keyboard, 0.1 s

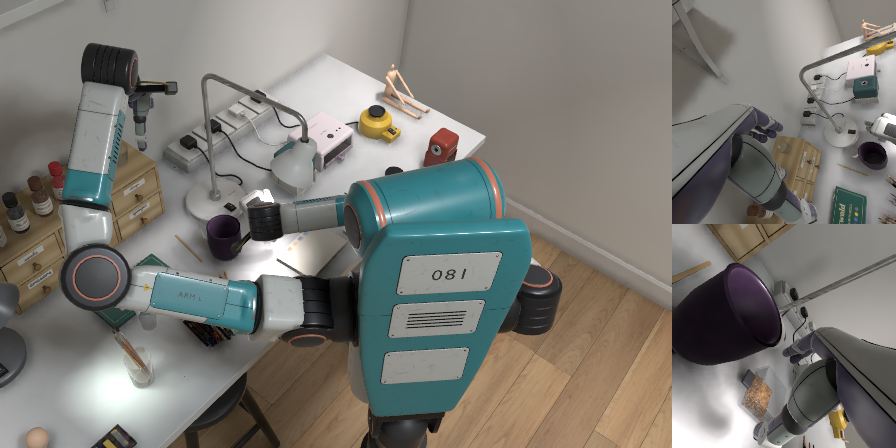R -109 1215 1105, 24 91 35, -55 -17 82, 90, tips 15 -5 122, 24 99 121, 6 100 123, -9 31 78, -19 32 70. L -306 826 985, 0 100 0, 11 0 -99, 93, tips 15 10 122, 21 -103 119, 4 -105 123, -13 -106 119, -28 -102 98. Camera 1277, 4 74 67, 100 -6 0

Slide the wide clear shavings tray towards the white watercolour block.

R> x1
